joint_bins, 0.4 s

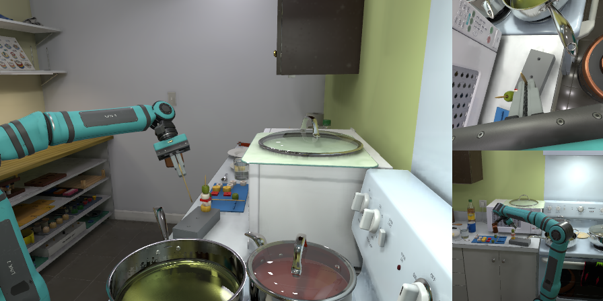R joints -48 -14 104 -40 97 -56, 447 221 180, 39 -51 -77, -92 -29 -27, 3. Base. Camera 642 -783 491, -5 97 -23, 100 5 -2

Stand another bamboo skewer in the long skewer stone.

137 131 129 109 122 67 0 128 128 128
